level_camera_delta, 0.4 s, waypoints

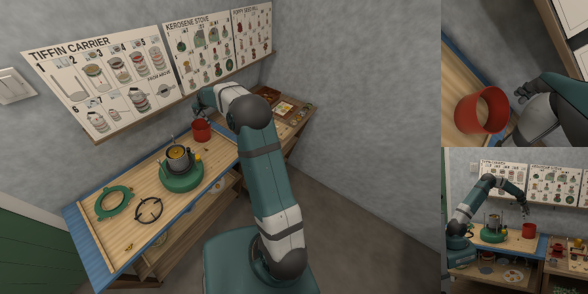R -103 554 709, 20 96 18, -66 0 75, 96, tips 15 -13 123, 21 103 125, 4 95 125. Base. Camera 773, 0 75 66, 100 0 0

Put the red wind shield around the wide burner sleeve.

R500500500500500500489t500506502i500494501m500492500 B500500500
